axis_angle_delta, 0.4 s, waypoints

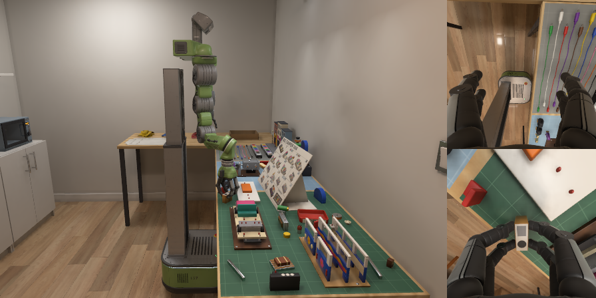R 198 -495 840, 1 0 -100, 77 -64 1, 15, tips 18 -15 145, 18 16 145, -18 16 145, -18 -15 144. L 68 548 1006, 0 0 -100, 100 1 0, 126, tips 18 74 147, 18 -74 147, -18 -74 147, -18 74 147. Base. Camera 146 -1873 1407, 2 97 -24, 100 -2 0

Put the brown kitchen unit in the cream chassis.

right position: 0.0 -0.1 0.4; rotation: 0.06 0.72 0.69 0.4; gripper: 0.0; thumb: 0.0 2.9 -1.8; index: 0.0 -4.2 -2.8; middle: 0.0 -4.2 -2.8; ring: 0.0 4.1 -2.8
left position: 0.0 0.0 0.0; rotation: 0.98 -0.19 -0.04 0.1
base: 0.0 0.0 0.0
